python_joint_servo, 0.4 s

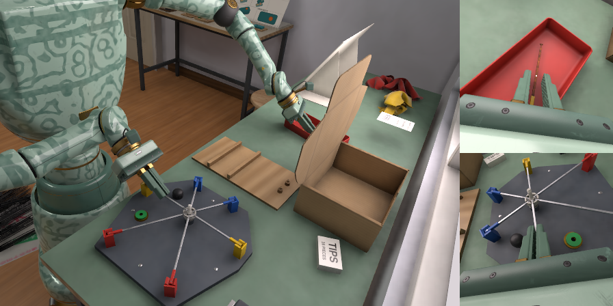R joints 44 20 -85 112 18 -110 -60, 456 -32 54, 82 0 -57, 0 -100 0, 3. L joints 72 63 -103 69 23 -21 -86, 597 553 19, 72 21 -66, 28 -96 0, 20. Torso joints 298. Base. Camera 863 -413 596, -42 68 -60, 81 58 9
right.servo_j([0.774, 0.345, -1.477, 1.956, 0.313, -1.923, -1.040])
right.gripper.move(0.003)
left.servo_j([1.263, 1.104, -1.804, 1.209, 0.401, -0.361, -1.498])
left.gripper.move(0.020)
torso.move(0.298)
base.move(0.000, 0.000, 0.000)

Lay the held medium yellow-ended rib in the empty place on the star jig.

right.servo_j([0.772, 0.345, -1.486, 1.943, 0.303, -1.909, -1.036])
right.gripper.move(0.000)
left.servo_j([1.264, 1.102, -1.807, 1.206, 0.403, -0.359, -1.500])
